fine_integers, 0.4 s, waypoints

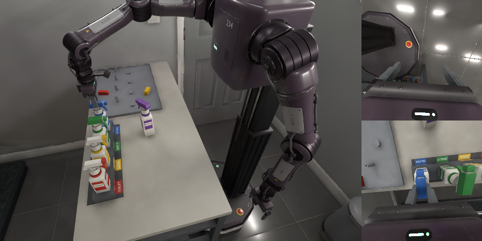R 631 -205 1051, 0 0 -100, 4 100 0, 23. L -59 280 568, -1 0 -100, 0 100 0, 110. Base. Camera 453 595 1625, -20 -70 -69, -96 28 0
63103,-20536,105111,633,31379,8,2309,-5890,28036,56803,-7,-31290,53,11000,0,0,0

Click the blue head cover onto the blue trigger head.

63146,-20460,105421,632,31420,180,30,-5883,28017,56841,-8,-31286,60,11000,-10,3,-6
